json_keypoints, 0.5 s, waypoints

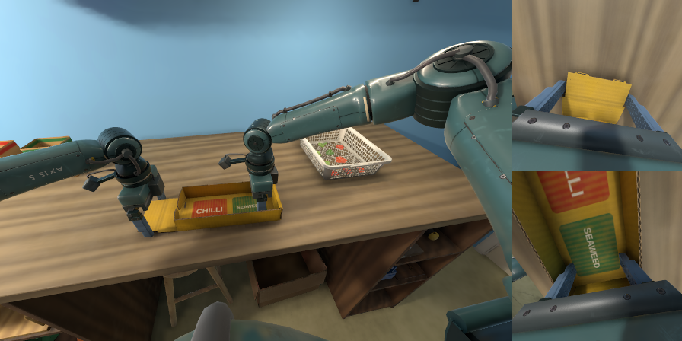R 475 -88 15, 0 1 -100, 100 -5 0, 79. L 486 192 15, 1 0 -100, 100 -6 2, 110. Base. Head -10 38. Camera 112 -15 415, 78 -14 -61, -18 -98 0
{"right": {"points": [474.5, -88.9, 134.7, 425.3, -85.9, 14.6, 524.1, -90.4, 14.8]}, "left": {"points": [483.8, 192.0, 134.7, 550.4, 187.4, 15.7, 420.7, 195.6, 13.8]}, "base": [0.0, 0.0, 0.000], "head": [-0.176, 0.662]}

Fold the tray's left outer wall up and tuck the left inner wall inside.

{"right": {"points": [472.9, -89.5, 118.8, 423.1, -86.5, -1.1, 522.0, -91.0, -1.4]}, "left": {"points": [487.4, 193.0, 129.0, 552.8, 188.2, 9.4, 423.2, 196.5, 8.7]}, "base": [0.1, 0.1, 0.000]}
